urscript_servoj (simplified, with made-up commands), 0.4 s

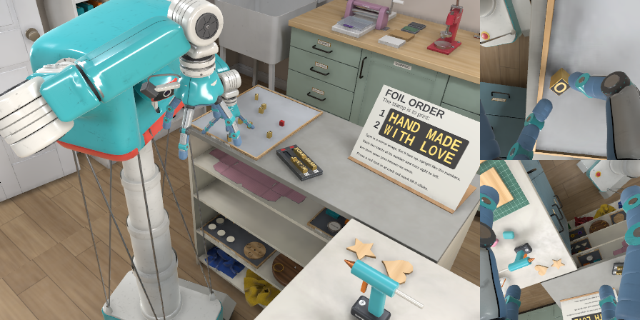R joints 98 78 -62 108 -63 107 147, 380 -300 524, 0 0 -100, 0 100 0, 126, tips 0 -73 123, 72 0 123, 0 72 123, -72 0 123. L joints -29 54 -19 131 -145 79 159, 152 378 47, 0 0 -100, -57 82 -1, 26, tips 0 20 123, 96 0 108, 0 -20 123, -92 0 112. Torso joints 649. Base. Camera 699 -923 990, -29 74 -61, 93 36 1
right: servoj([1.7034, 1.3645, -1.0852, 1.8884, -1.0994, 1.8677, 2.5703])
right: rq_move(0)
right: set_thumb([0.000, -0.073, 0.123])
right: set_index([0.072, 0.000, 0.123])
right: set_middle([0.000, 0.072, 0.123])
right: set_ring([-0.072, 0.000, 0.123])
left: servoj([-0.5017, 0.9497, -0.3273, 2.2892, -2.5393, 1.3787, 2.7826])
left: rq_move(202)
left: set_thumb([0.000, 0.020, 0.123])
left: set_index([0.096, 0.000, 0.108])
left: set_middle([0.000, -0.020, 0.123])
left: set_ring([-0.092, 0.000, 0.112])
set_torso([0.649])
set_base([0.000, 0.000, 0.0000])

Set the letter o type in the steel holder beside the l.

right: servoj([1.7052, 1.3640, -1.0847, 1.8862, -1.0983, 1.8698, 2.5699])
left: servoj([-0.5042, 0.9052, -0.3260, 2.2477, -2.5651, 1.3708, 2.7476])
left: rq_move(217)
left: set_thumb([0.000, 0.016, 0.123])
left: set_middle([0.000, -0.015, 0.123])
left: set_ring([-0.096, 0.000, 0.108])
set_torso([0.648])
